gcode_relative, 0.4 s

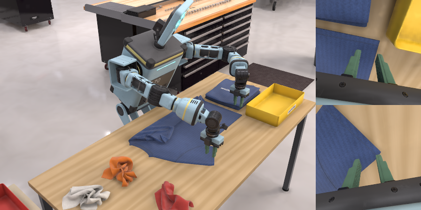R 678 -243 63, -1 0 -100, 100 0 -1, 32. L 542 254 83, 0 1 -100, 100 0 0, 32. Base. Camera 1392 -1380 1138, -59 62 -51, 73 68 -2

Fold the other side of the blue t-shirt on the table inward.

T1 G91 G1 X4.4 Y-5.2 Z-28.0 A-0.5 B0.1 C0.0 S32.1
T2 G91 G1 X3.2 Y2.9 Z-40.6
